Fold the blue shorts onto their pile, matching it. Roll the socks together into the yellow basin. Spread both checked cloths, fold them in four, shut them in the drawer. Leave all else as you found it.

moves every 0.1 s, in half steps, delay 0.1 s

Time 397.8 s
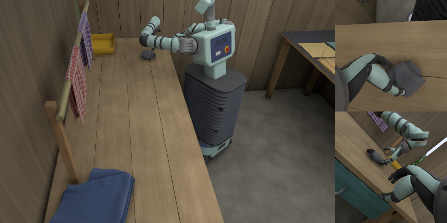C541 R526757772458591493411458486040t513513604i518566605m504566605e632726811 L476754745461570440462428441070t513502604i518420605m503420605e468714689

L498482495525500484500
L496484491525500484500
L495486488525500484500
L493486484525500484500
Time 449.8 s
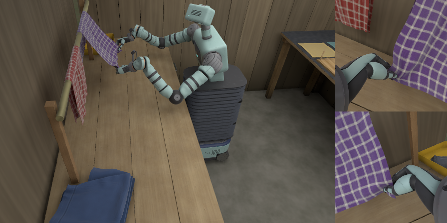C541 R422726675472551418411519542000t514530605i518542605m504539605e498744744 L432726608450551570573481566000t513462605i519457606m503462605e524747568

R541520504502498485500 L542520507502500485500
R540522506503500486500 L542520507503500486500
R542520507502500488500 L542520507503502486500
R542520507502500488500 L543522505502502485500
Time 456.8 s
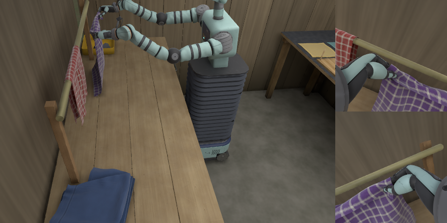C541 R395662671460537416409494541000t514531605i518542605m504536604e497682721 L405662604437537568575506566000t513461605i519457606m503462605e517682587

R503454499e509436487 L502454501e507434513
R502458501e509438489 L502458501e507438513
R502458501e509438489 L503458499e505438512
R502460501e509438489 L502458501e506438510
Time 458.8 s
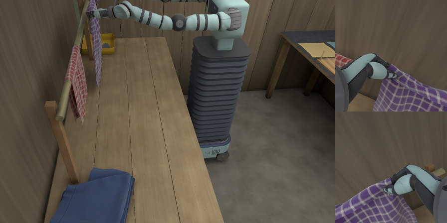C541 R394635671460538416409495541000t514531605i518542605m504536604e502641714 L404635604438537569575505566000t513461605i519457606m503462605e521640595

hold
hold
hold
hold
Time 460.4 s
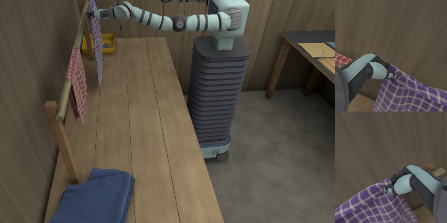C541 R394637671458536416410494542000t514531605i518542605m504536604e503643714 L404637603436536568574506567000t513461605i519457606m503462605e521642595

R496542495491506511500 L496542495504492514500
R497544496491508513500 L498546495504492514500
R501542498491508511500i496475485 L500544496504492514500
R504540497493506508500 L504540497504494509500
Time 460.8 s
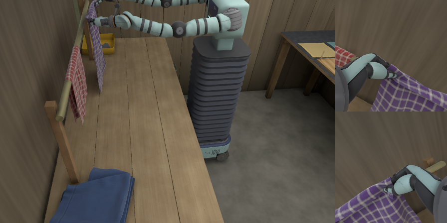C541 R392646670451527417413489548000t514531605i518541605m504536604e504653714 L402646602429527565569511571000t513461605i519457606m503462605e522651595

R505536498496504503500 L507536499504496502500
R510532503501500494500 L512532500503498495500
R516530504502498488500 L517532502501502489500
R523530504503496486500 L523530504499504486500
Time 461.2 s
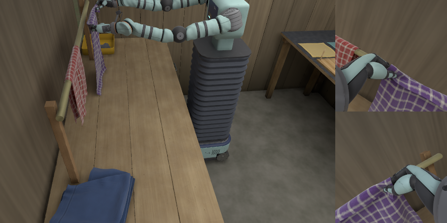C541 R393654670452528417413493548000t514531605i518542605m504536604e505658714 L404654602429528565569508572000t513461605i519457606m503462605e523658594

R529528505506496485500 L529526505500506484500
R536526506506496485500 L534526505500506484500
R538526505504496484500 L538526505500504484500
R540526506504494484500 L543526505500504484500
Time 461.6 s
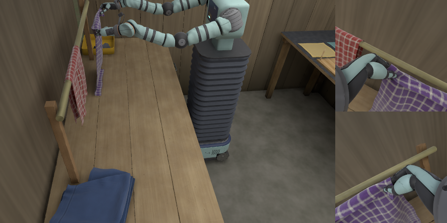C541 R400661671458537417411501546000t514531605i518542605m504536604e508667717 L411661603435537567572499570000t513461605i519457606m503462605e527667593

R542524507506494485500 L543526505500504484500
R544524508506496485500 L542524507500504484500
R544526508504496484500 L542524507500506484500
R542526507503496486500 L543526505500506484500
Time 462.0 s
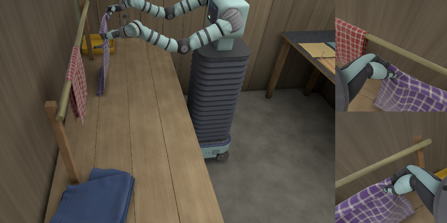C541 R409667673465544417410510543000t514531605i518542605m504536604e511675719 L420667604442544569573491568000t513461605i519457606m503462605e531675592

R540526506505496487500 L541526504500504484500
R536526506506496485500 L537526504502504485500e515520485
R534528505504496484500 L534526505502504485500e515514476
R534528505502498485500 L534528505501502487500e516516484
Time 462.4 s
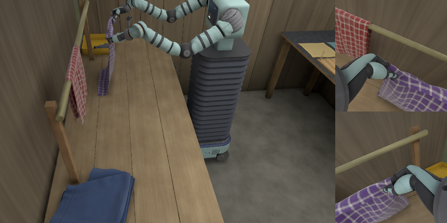C541 R417673674473550418411519541000t514531605i518542605m504536604e514681720 L428673605449550570573482566000t513461605i519456606m503463605e534680589

R533526507502500488500 L533528507501500487500
R533528507502500488500 L533528507502500485500
R533528507503498486500 L534528505503502486500
R533528507503498486500 L534528505502502488500t505462476
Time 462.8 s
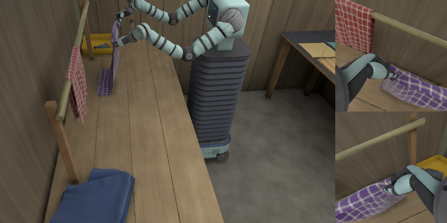C541 R424680675478554419413527542000t514531605i518542605m504536604e518685721 L435680607455554571571473565000t514460605i520456606m503464605e538685589

R534528505501500487500e513518509 L533528507501500487500
R534526505501500487500e510514519 L533528507502500485500
R533528507503500486500e508510527 L533528507503500486500
R533528507503500486500 L533526507502502488500e513512489
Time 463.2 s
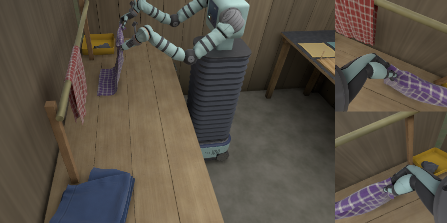C541 R432686676483557420416535542000t514531605i518542605m504536604e520689725 L442686608460557572567465565000t514460605i519456606m504465604e541689590

R533528507503500486500 L534528505502502485500e514510478
R532528504502498488500 L534528505502500485500e513510484
R533530507501498487500 L532528504502500488500
R533528507502500485500 L531528506502500488500
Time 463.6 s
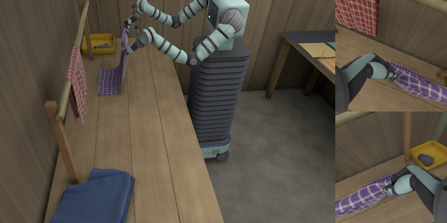C541 R439693678490560420420543542000t514531605i518542605m504536604e524693726 L449693609466560573564458564000t514460605i520455606m504464604e545692587

R533528507503500486500 L533528507503500486500
R533528507502500488500 L533528507501502487500
R533530507502500488500 L533528507501502487500
R532528504501500489500 L533528507502500488500
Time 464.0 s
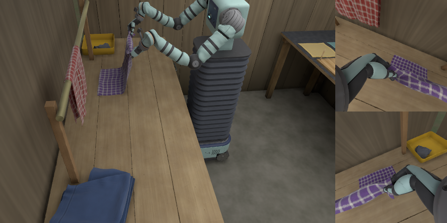C541 R446699679495562421425550544000t514531605i518542605m504536604e527696726 L456699611473562573559451564000t514460605i520455606m504464604e548696588

R532530504501498489500 L534530505502500488500
R533528507502498488500 L532528504501500489500
R533528507502500488500 L531528506501500489500
R531528506501500489500e513510518 L531528506502502488500
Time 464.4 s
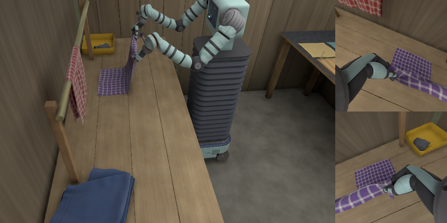C541 R453706680501563422430556544000t514531605i518542605m504536604e531700727 L463706612478563574555445563000t514460605i520455606m504464604e552699588

R531530506501500489500e510506531 L532530504502500488500e517510489
R533530507502500488500e512508523 L533530507501500489500e519506478
R533530507502500488500 L533530507501500489500e518508485
R532530504501500489500 L532528504502500488500
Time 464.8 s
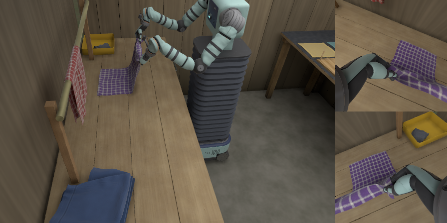C541 R459713681506564423435561545000t514531605i518542605m504536604e535702732 L469712613483564575550440562000t514460605i520455606m504464604e557702586

R531528506501500489500 L532528504502502488500
R527522506500498491500 L527522506500502491500
R519516503501498494500 L520516504501500494500
R510508503502500496500 L511508501
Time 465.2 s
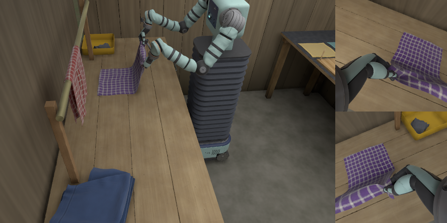C541 R465718682511564424438565545000t514531605i518542605m504536604e538704732 L475717614488564576546436562000t514460605i520455606m504464604e560704586

hold
hold
hold
hold
hold
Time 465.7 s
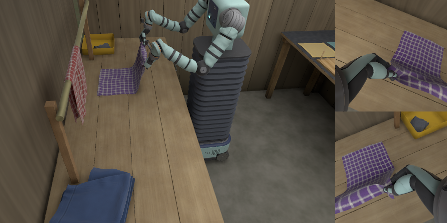C541 R465718682511564424439565545000t514531605i518542605m504536604e538704732 L475718614488564576545435561000t514460605i520455606m504464604e560704586

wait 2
R508506502499500497500 L508506502499500497500
R516514504500500496500 L516514504500500496500
R524522506500500496500 L524522506501500494500
R529526509501500494500 L528528507501500494500
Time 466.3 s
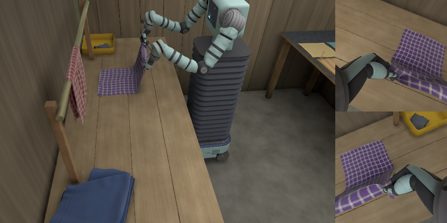C541 R468721683513563424441567545000t514531605i518542605m504536604e540706733 L478721615490564576543434561000t514460605i520455606m504464604e562705586

R531530510502500492500 L531528506502500492500
R532530508502500492500 L533530507502500492500
R532530508501500494500 L530530508500500491500
R529530509501500494500 L530530508500500491500
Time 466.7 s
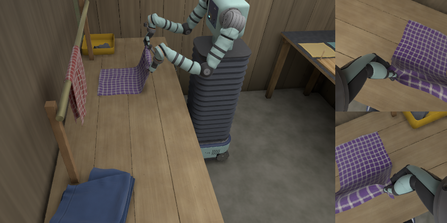C541 R474728685516564424445569546000t514531605i518542605m504536604e546709735 L485727616493564577539431561000t514460605i520455606m504464604e567708587

R529530509502500492500 L533530507501502494500
R531530510500500491500 L531530506501502494500
R532530508499500493500 L531532506502500492500
R530530508501500494500 L531530506500500491500
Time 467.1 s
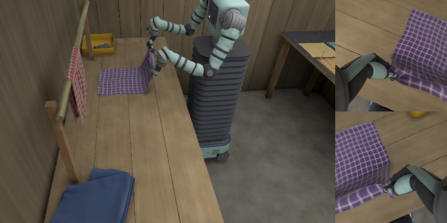C541 R481734687520563425449572547000t514531605i518542605m504536604e551711736 L491734618497563577536428560000t514460605i519455606m504464604e573711587

R529530509502498492500 L531530506500500491500
R529530509502498492500 L531530506502500492500
R532532508501500494500 L531530506501500494500
R530530508501500494500 L531530506500500496500
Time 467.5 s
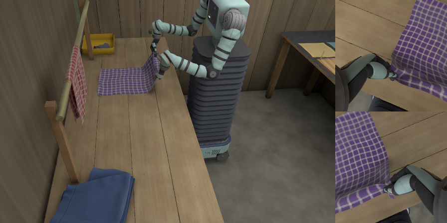C541 R488741688523562425452574547000t514531605i518542605m504536604e557713738 L498741619501563578532426559000t514460604i519455606m504464604e578713588

R530530508 L531530506500500496500
R530532508500500496500 L531532506500500496500
R529532509500500496500 L529532505500500496500
R529532509502500496500 L529532505500500496500
